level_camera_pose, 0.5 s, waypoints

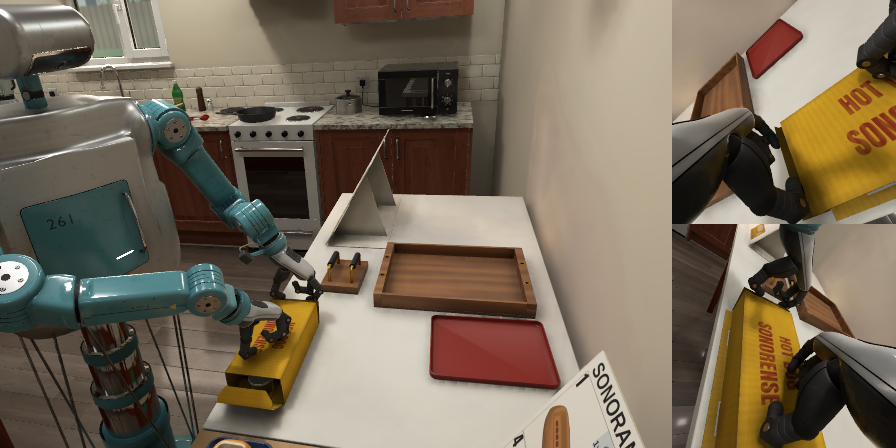R -179 610 763, 1 100 0, 74 -1 67, 29, tips 16 17 107, 16 77 107, 6 43 74. L -137 618 937, -16 99 1, -99 -16 5, 29, tips 17 -16 107, 16 -77 107, 6 -43 75. Base. Camera 670, -3 41 91, 100 7 0
R455653441501600500574499567029t500500500i500500500m500500500 L466655484484599501401484505029t500500500i500500500m500500500 B500500500

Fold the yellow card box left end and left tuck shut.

R455655440500600499574500567032t500499500i499503502 L465653481460591503409459508028t499499500i500501500m501500500
